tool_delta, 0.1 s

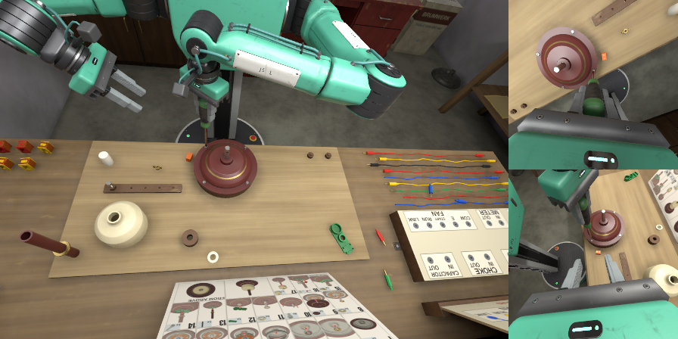R -218 433 422, 67 74 4, 7 -1 -100, 44. L -62 482 445, -1 100 -1, -82 0 57, 29. Base. Camera 694, 13 86 50, 99 -15 0

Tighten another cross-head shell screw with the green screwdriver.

R500500500 L496501493500500466471 B500500500
